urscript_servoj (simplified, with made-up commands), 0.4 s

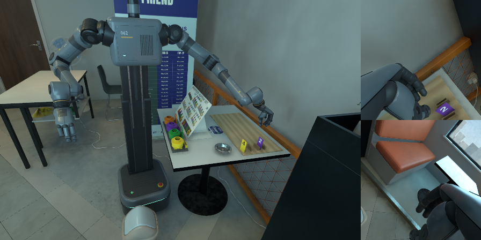R joints -37 47 -3 129 26 -46 18, 374 -369 988, -1 -2 -100, 100 9 -1, 34, tips 17 22 123, 26 72 125, 6 72 124, -13 40 67. L joints 14 58 -29 60 27 -61 94, 493 681 946, 1 0 -100, -12 -99 0, 17, tips 17 -30 123, 25 -64 125, 6 -63 125, -13 -40 66. Torso joints 865. Base. Camera 1210 -183 1484, -81 34 -48, 37 93 5
right: servoj([-0.6456, 0.8188, -0.0449, 2.2436, 0.4587, -0.8080, 0.3164])
right: rq_move(165)
right: set_thumb([0.017, 0.022, 0.123])
right: set_index([0.026, 0.072, 0.125])
right: set_middle([0.006, 0.072, 0.124])
right: set_ring([-0.013, 0.040, 0.067])
left: servoj([0.2480, 1.0207, -0.5102, 1.0546, 0.4703, -1.0601, 1.6459])
left: rq_move(210)
left: set_thumb([0.017, -0.030, 0.123])
left: set_index([0.025, -0.064, 0.125])
left: set_middle([0.006, -0.063, 0.125])
left: set_ring([-0.013, -0.040, 0.066])
set_torso([0.865])
set_base([0.000, 0.000, 0.0000])

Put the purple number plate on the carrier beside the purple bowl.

right: servoj([-0.6469, 0.8187, -0.0443, 2.2443, 0.4591, -0.8076, 0.3161])
right: rq_move(163)
right: set_thumb([0.017, 0.021, 0.123])
right: set_index([0.026, 0.073, 0.125])
left: servoj([0.3272, 0.9877, -0.5272, 0.9233, 0.4854, -1.0396, 1.6124])
left: set_ring([-0.013, -0.040, 0.067])
set_base([0.000, 0.000, 0.0001])
